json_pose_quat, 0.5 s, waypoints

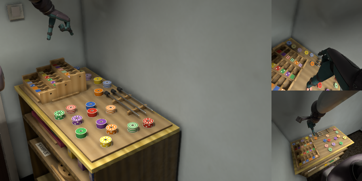R 472 115 331, -2 4 -100, 100 4 -2, 72, tips 15 -12 123, 15 106 124, 6 44 75, -10 40 66, -21 39 60. Base. Camera -114 -1224 784, 54 70 -46, 79 -61 0
{"arm": {"position": [0.472, 0.115, 0.331], "rotation": [0.019, -0.691, -0.722, -0.007], "gripper": 0.072, "thumb": [0.015, -0.012, 0.123], "index": [0.015, 0.106, 0.124], "middle": [0.006, 0.044, 0.075], "ring": [-0.010, 0.040, 0.066], "little": [-0.021, 0.039, 0.060]}, "base": [0.000, 0.000, 0.000]}

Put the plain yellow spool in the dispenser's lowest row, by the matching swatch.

{"arm": {"position": [0.494, 0.158, 0.312], "rotation": [0.052, -0.649, -0.757, -0.055], "middle": [0.006, 0.043, 0.075], "little": [-0.021, 0.039, 0.061]}}
